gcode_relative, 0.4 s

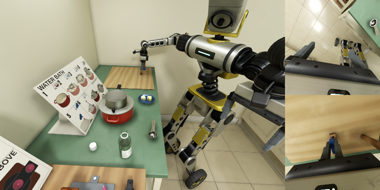R 172 -580 77, 5 -2 -100, -42 -91 0, 13. L 300 355 261, 0 0 -100, 0 -100 0, 110. Base. Camera 673 460 530, -37 -75 -55, -91 42 3

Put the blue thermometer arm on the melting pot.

T1 G91 G1 X47.1 Y48.1 Z51.1 A0.3 B0.2 C-0.1 S7.6
